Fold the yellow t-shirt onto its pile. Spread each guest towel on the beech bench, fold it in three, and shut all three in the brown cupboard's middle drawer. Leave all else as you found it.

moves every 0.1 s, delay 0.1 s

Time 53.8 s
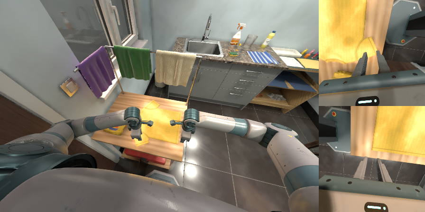C552 R536678317500600499524501597032e616607291 L465678319500600500508500400032e383623303 E514552

R488533510 L496533499500486500500
R491537508 L496537500500488500500
R494539506 L497539500501491500500
R496538504 L497538499501493500500
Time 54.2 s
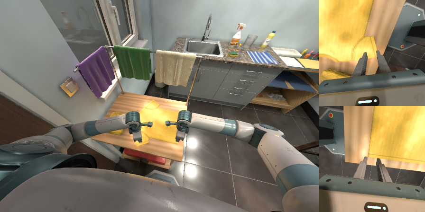C552 R531690321500600499524501597032e608613291 L464690319499600500525500403032e382627297 E514552

R498531502 L498531499501495499500
R499524500 L499523499500496499500
R500514500 L500513499
L500507499
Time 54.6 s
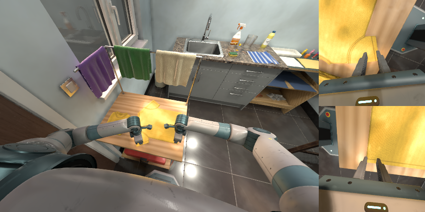C552 R530700322500600499524501597032e606617290 L463700319500600500530500405032e382628294 E514552

hold
R501500499
hold
hold
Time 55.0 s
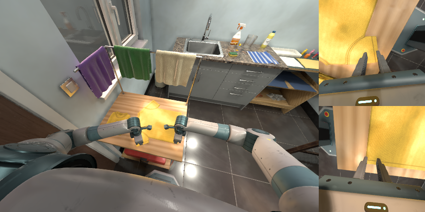C552 R530701322500600500524500597032e606617289 L463702319500600500532500405032e382629293 E514552

R501501499 L501501499
R500505499 L501504499
R500509499 L501507499
R500510499 L500508499
R501509499 L500507499
